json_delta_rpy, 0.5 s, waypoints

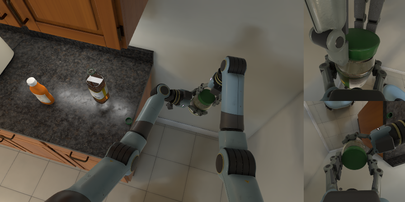R 636 -65 1195, 0 18 -98, 19 96 18, 67. L 643 -72 1123, 26 -86 -43, -96 -27 -6, 81. Camera 122 27 2039, 45 13 -88, 28 -96 0

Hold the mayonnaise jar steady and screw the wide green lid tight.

{"right": {"position": {"x": -0.5, "y": 0.8, "z": -2.3}, "rotation": {"roll": -4.7, "pitch": 9.0, "yaw": -56.7}, "grip": 0.54}, "left": {"position": {"x": -0.3, "y": 0.0, "z": 3.5}, "rotation": {"roll": -0.1, "pitch": -0.1, "yaw": 0.1}, "grip": 0.60}}
